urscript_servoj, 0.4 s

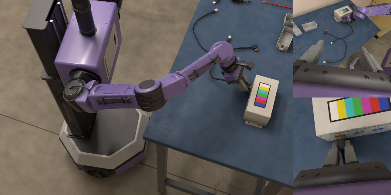R joints 113 9 66 70 63 79 51, 682 -41 36, 57 -10 -82, -18 -98 0, 19. L joints 170 1 -44 77 105 -129 136, 472 354 353, 40 -68 -62, -84 -54 5, 94. Torso joints 547. Base. Camera 476 -894 1303, -12 50 -86, 98 17 -4
servoj([1.9806, 0.1651, 1.1434, 1.2131, 1.0939, 1.3795, 0.8850]) # right
rq_move(204) # right
servoj([2.9612, 0.0205, -0.7620, 1.3374, 1.8247, -2.2445, 2.3725]) # left
rq_move(0) # left
set_torso([0.547])
set_base([0.000, 0.000, 0.0000])

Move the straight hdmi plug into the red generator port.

servoj([1.9544, 0.1388, 1.1460, 1.1329, 1.1072, 1.3680, 0.8398]) # right
rq_move(254) # right
servoj([2.9535, 0.0232, -0.7602, 1.3307, 1.8252, -2.2426, 2.3733]) # left
set_base([0.000, 0.000, -0.0001])
